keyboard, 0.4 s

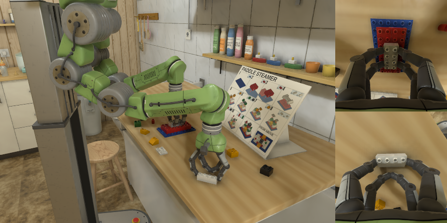R 129 481 679, 0 100 0, -92 0 39, 57, tips 18 -35 146, 18 37 146, -18 3 147, -18 -6 146. L 30 455 1040, 0 100 0, -43 0 90, 24, tips 19 19 145, 18 -21 145, -18 -21 145, -18 19 146. Base. Camera 1360, -1 36 93, 100 2 0

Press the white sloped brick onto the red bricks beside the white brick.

R> d2 r9 w21 e1 x14 L> d1 r9 s1 z3 thumb 0 28 13 index 0 -39 20 middle 0 -40 21 ring 0 40 22
